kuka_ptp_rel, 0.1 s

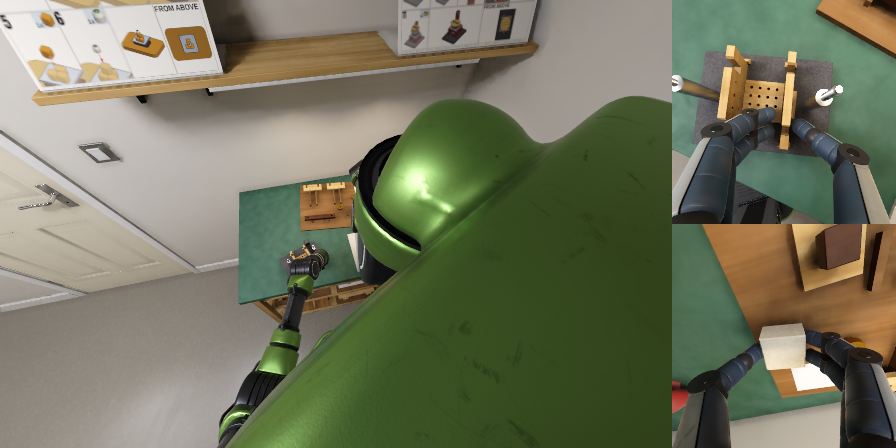R joints 55 33 41 -43 -71 -72, 363 -750 889, 9 -15 -99, 83 56 -1, 41, tips 0 -29 145, 12 29 146, -12 29 146. L joints -62 19 62 21 -39 109, 384 -307 898, 44 -12 -89, -36 -93 -5, 18, tips 0 18 145, 12 -17 146, -12 -18 147. Torso joints 794. Base. Head -54 57. Camera 75 -61 1786, 32 -43 -84, -81 -59 0

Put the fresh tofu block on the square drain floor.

R: PTP_REL {A1 0.00, A2 -0.51, A3 1.88, A4 0.26, A5 -1.01, A6 -0.97}
R: GRIP(25.9)
L: PTP_REL {A1 0.00, A2 -0.34, A3 2.32, A4 -0.68, A5 -1.88, A6 0.94}
L: GRIP(18.2)
